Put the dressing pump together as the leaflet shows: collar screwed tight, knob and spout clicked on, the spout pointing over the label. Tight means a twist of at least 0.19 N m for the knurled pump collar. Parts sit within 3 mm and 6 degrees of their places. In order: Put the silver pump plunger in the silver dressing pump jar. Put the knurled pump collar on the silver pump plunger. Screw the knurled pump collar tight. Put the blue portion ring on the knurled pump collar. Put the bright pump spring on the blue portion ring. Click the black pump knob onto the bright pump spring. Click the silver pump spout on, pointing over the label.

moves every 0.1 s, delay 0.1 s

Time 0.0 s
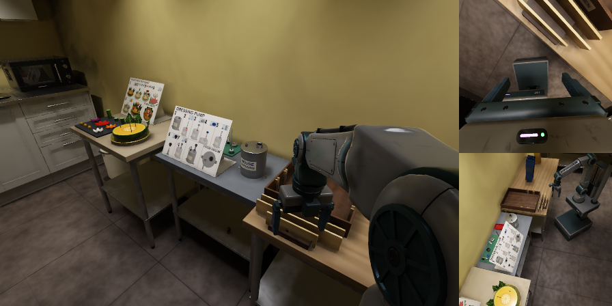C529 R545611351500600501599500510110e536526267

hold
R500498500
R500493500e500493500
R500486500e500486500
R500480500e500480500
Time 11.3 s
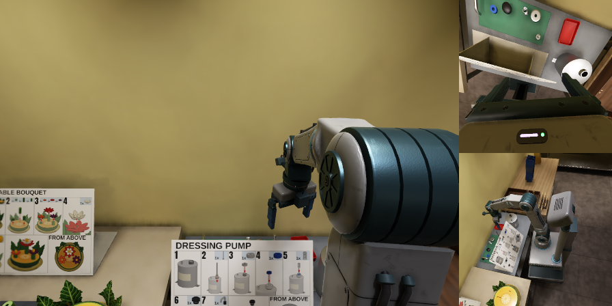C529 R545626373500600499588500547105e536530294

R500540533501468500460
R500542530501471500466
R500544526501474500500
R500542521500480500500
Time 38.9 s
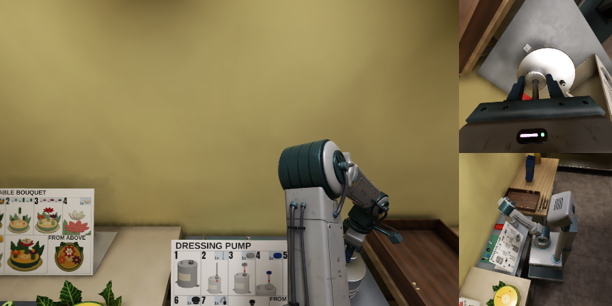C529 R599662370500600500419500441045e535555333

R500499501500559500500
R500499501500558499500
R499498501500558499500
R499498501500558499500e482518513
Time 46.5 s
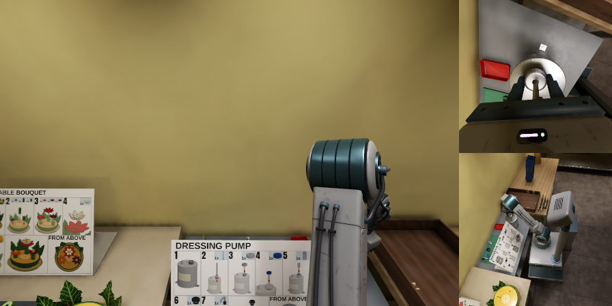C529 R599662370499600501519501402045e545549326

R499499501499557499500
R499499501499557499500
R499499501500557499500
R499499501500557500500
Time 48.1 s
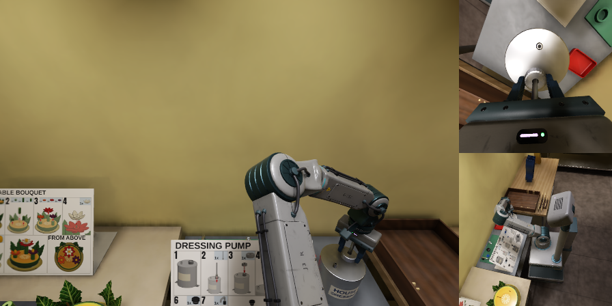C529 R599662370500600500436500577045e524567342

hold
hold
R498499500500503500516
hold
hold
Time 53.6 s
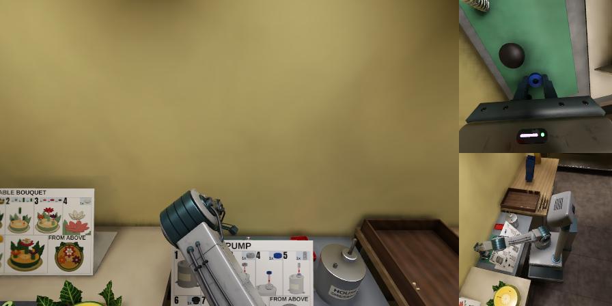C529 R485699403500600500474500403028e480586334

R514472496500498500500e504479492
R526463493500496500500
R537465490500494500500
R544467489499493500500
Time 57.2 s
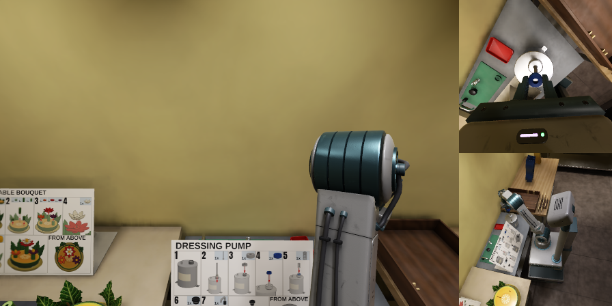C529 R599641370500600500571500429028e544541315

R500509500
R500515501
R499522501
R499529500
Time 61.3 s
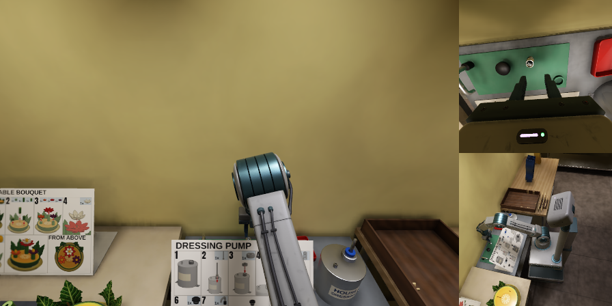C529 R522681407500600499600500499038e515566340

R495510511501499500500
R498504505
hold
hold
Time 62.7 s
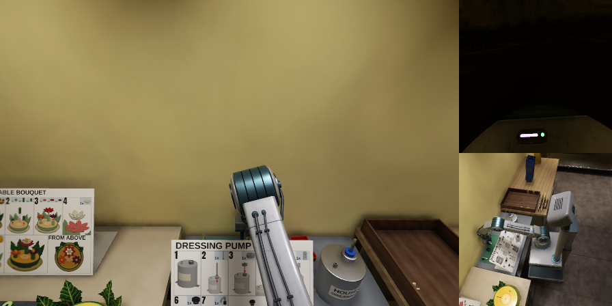C529 R521695410500600500600500499038e515576346

R500503500
hold
R500499500500500500477
hold
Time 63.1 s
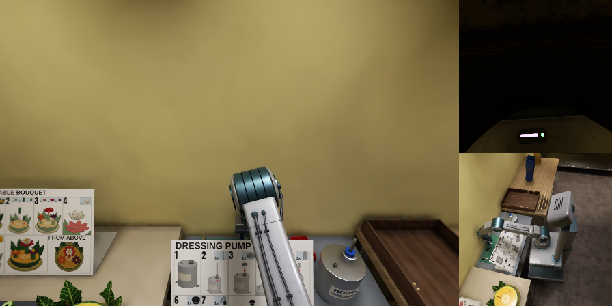C529 R520696410500600500600500499038e515577347

hold
hold
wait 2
R500490500
R502478499
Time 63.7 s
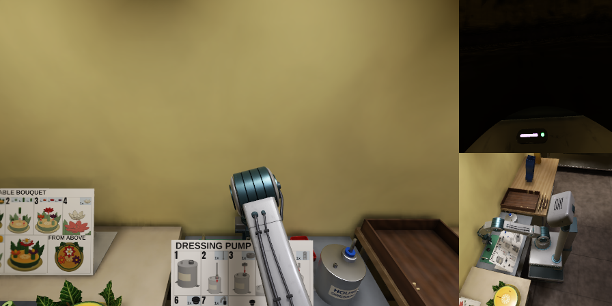C529 R520696410500600500600500499020e515576346

R509467495
R519463491
R529461487e513470482
R536463483e516470481
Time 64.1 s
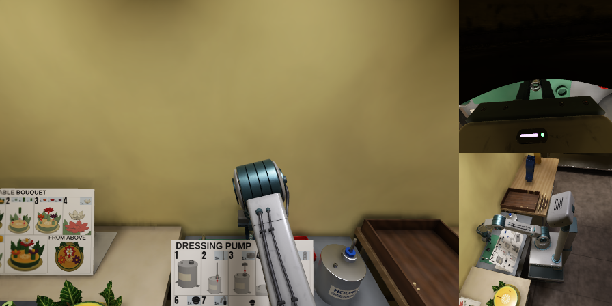C529 R524684409500600500600500500020e517569342

R540466481e519471481
R542468480e521473481
R543469480e521476480
R543470480e521478480
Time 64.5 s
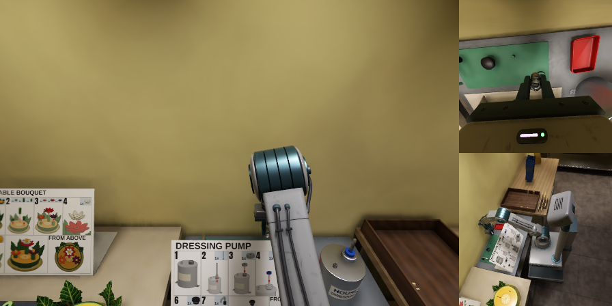C529 R542668400500600501600500500020e527554332

R544470479e520480480
R544471479e519482480
R544472479e519484481
R544473479e518486482
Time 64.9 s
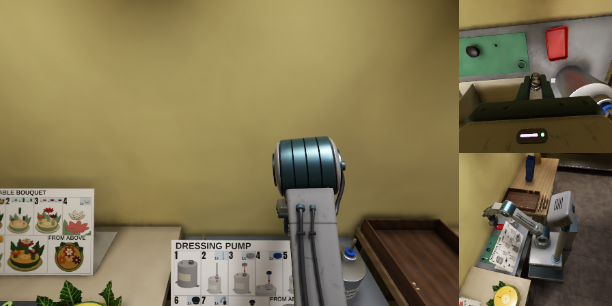C529 R558657392500600501600500500020e533548325

R545473479e517488482
R545474479e517489483
R545474479e517490484
R544474479500500501500e516492486
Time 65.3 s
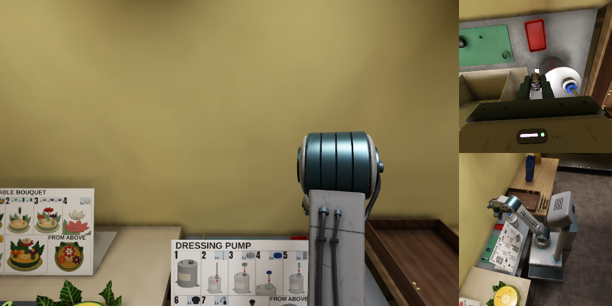C529 R577646384500600500600500500020e541542317

R541476480
R537479483
R529485487
R519490491
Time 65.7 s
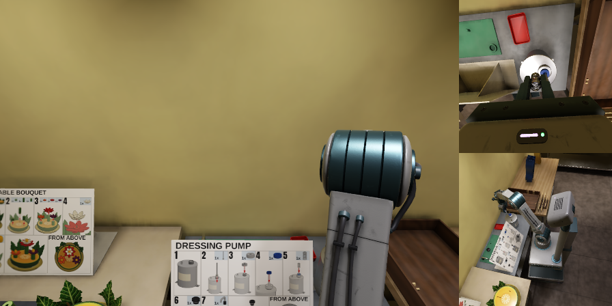C529 R594636375499600501600501500020e547539312

R509495495
R503498498
hold
hold
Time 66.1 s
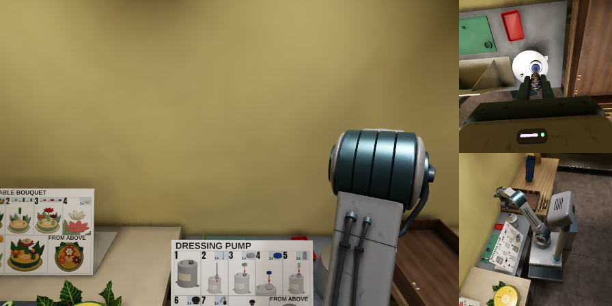C529 R599633373499600500600501500020e548539311

R500503498
R500506495500500499500
R500508494
R500507495
R500508497
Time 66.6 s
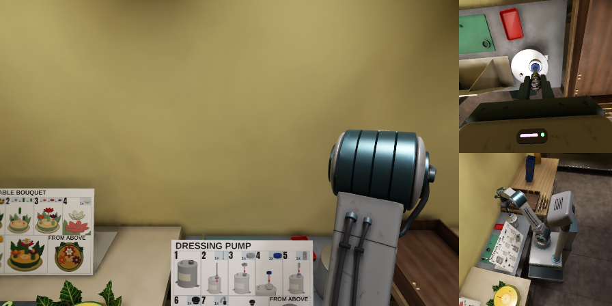C529 R599636371500600500600500500020e548539310

R500508498499500500500
R500508499
R500508500
R500514500
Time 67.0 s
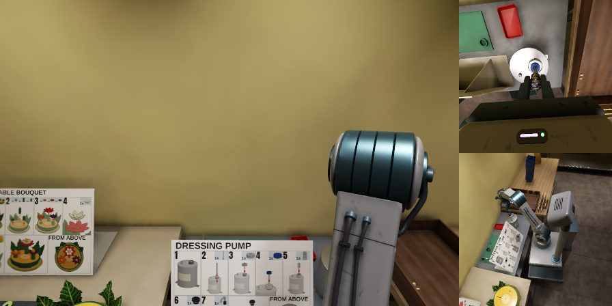C529 R599639370500600500600500500020e549540312

R500520500
R500524500
R500524500
R500520500
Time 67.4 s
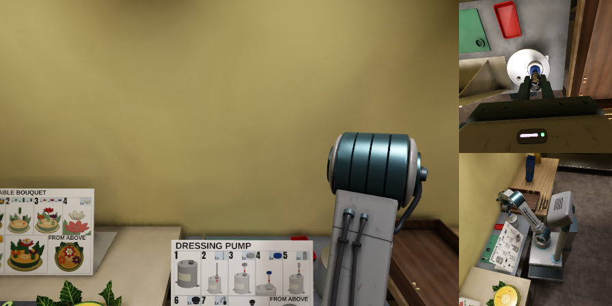C529 R599648370500600500600500500020e550542316

R500514500
R500507500
R500503500
hold
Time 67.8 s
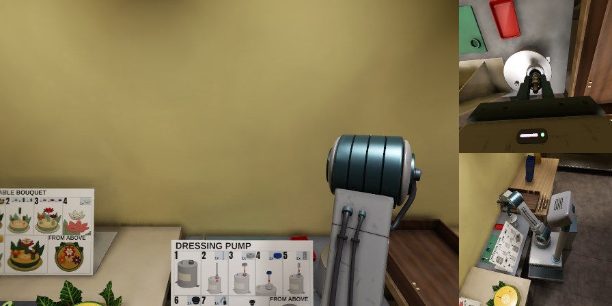C529 R599652371500600500600500500020e551543317

hold
R499500499
R499499499
hold
R500500500
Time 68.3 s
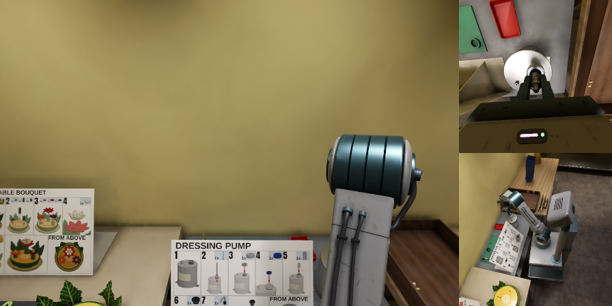C529 R599652370500600500600500500020e551543317

hold
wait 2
R500500500500500500536
hold
hold
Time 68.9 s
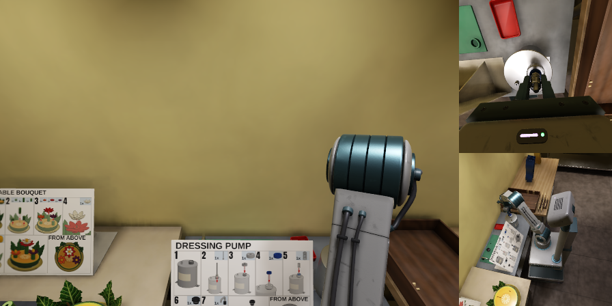C529 R599652370500600500600500500038e551543317

hold
R500498500
R498484501
R495468502
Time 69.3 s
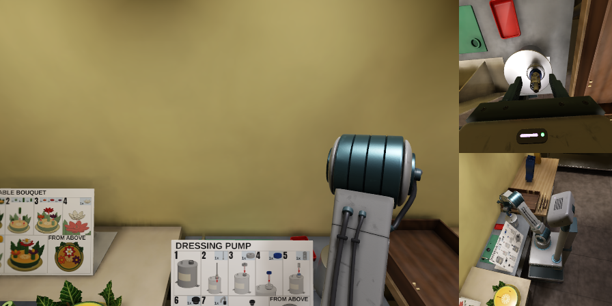C529 R599650370500600500600500500056e550542316

R487460504
R478463507
R467477513
R458492516
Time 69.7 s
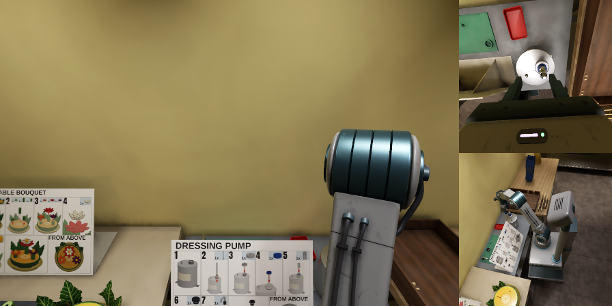C529 R590636373500600500600500500056e545538310

R453507518
R453516518
R454523517
R455526516
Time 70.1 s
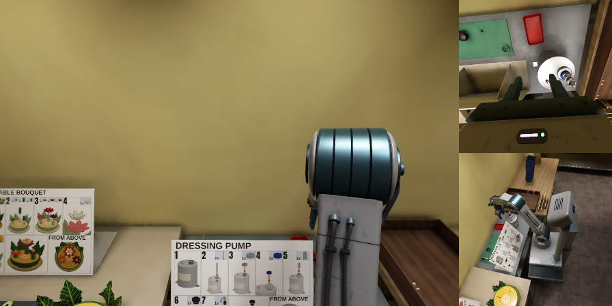C529 R573640380500600500600500500056e540538311

R456528516
R457529516
R458530516
R458531516e479515520
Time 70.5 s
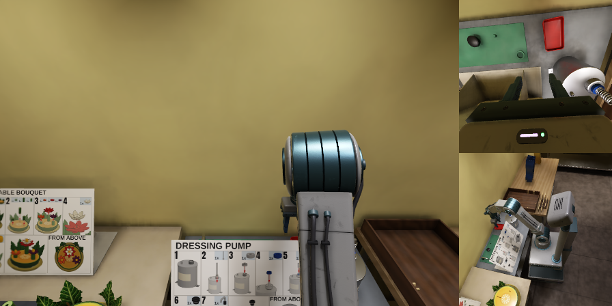C529 R555652387500600499600500500056e533542318

R458531516
R458531516
R458531515
R458531516501500500500
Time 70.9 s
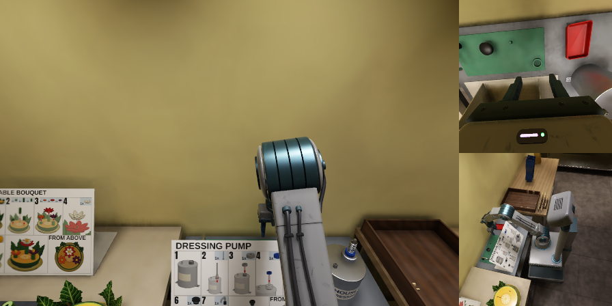C529 R538665393500600499600500500056e525549326

R458531515
R458530516
R457528516
R457526516
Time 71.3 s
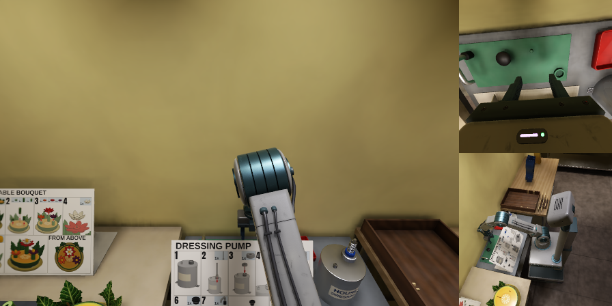C529 R518679401500600499600500499056e514562336

R459523515
R463518514
R471512511
R481507507
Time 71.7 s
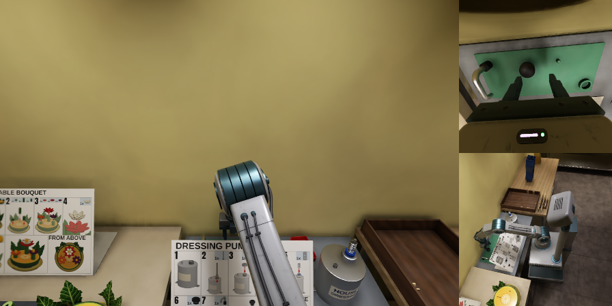C529 R502687406500600499600500499056e506571340

R491503504
R497501501
hold
hold
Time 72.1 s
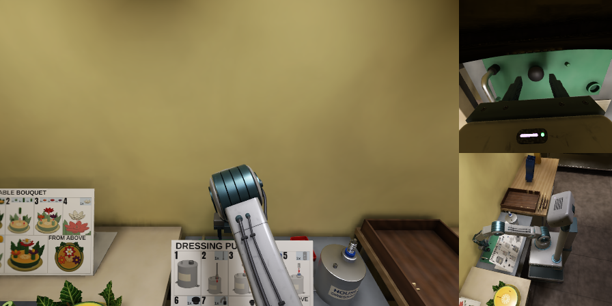C529 R500688407500600500600500499056e504573341

R501511500
R501523500
R501527499
R501521499
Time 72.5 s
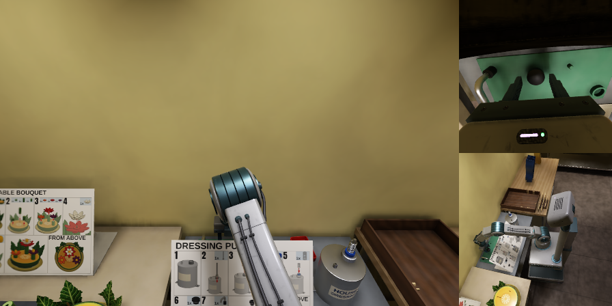C529 R500694407500600500600500500056e504575342

R501511500
hold
hold
R500500499500500499460
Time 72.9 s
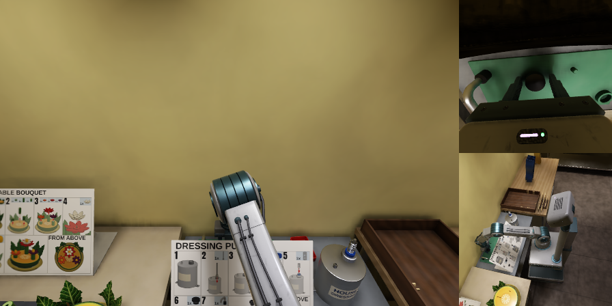C529 R500698407500600500600500499056e504579344

R500500500500500499460
R500500500500500500460
R500500500500500500490
R500500500500500500490
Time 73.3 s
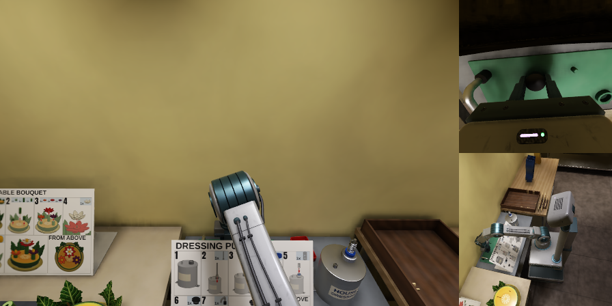C529 R500698407501600500600499499038e504579344

R500500500500500500490
hold
hold
hold
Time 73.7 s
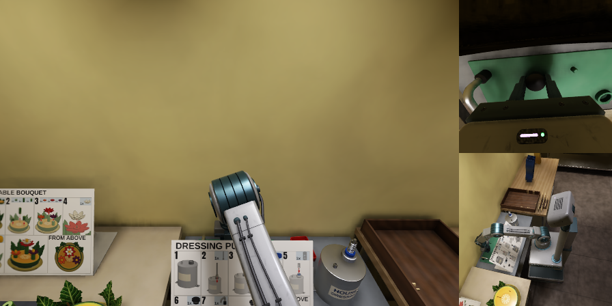C529 R500698407501600500600499499038e504579344

hold
R505486498
R512472496
R524463492
R534464488
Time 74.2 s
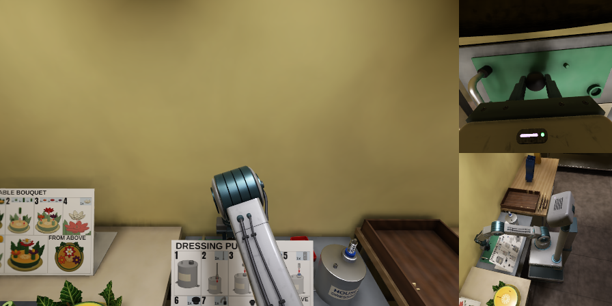C529 R503691406500600500600500499038e505574342

R541466487e520469484
R543468486
R544470485
R545471484
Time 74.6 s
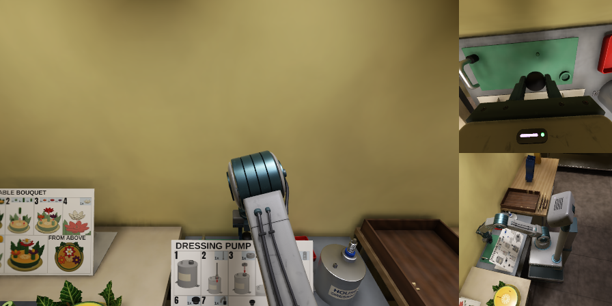C529 R523675400501600500600499500038e516559334

R546472484
R545473484
R546474485
R546474485
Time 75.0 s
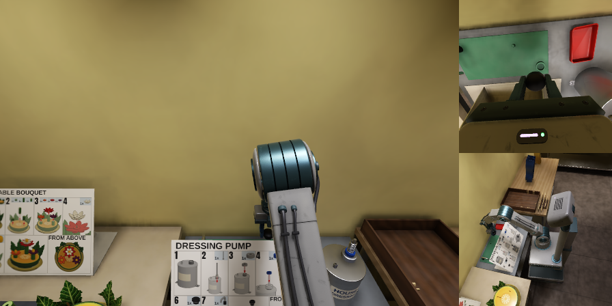C529 R539665394501600500600499500038e524551328

R546475484
R547475484
R547475484
R547475485
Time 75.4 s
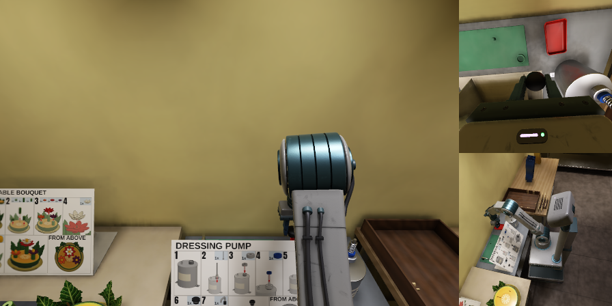C529 R559655387501600500600499500038e533545322

R546476485500500501500
R547476485
R548476484
R547477484
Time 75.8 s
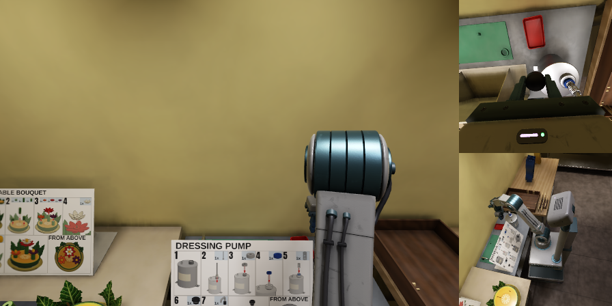C529 R578645381500600500600500500038e541541315

R543478485
R538481487
R529486491
R519491494
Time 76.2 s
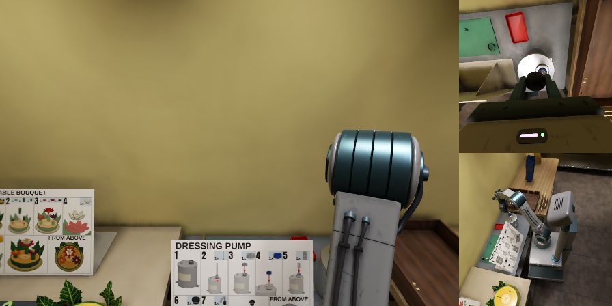C529 R595636375500600500600500500038e548539312

R509496497
R503499498
hold
R500500500
hold
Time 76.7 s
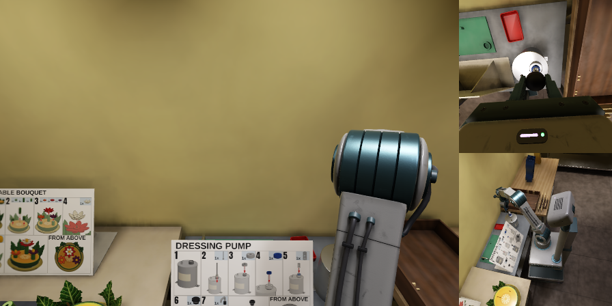C529 R599634374500600500600500500038e549539311

R500503496
R500507492
R500508491
R500508493e497501501
R500509496e498502503
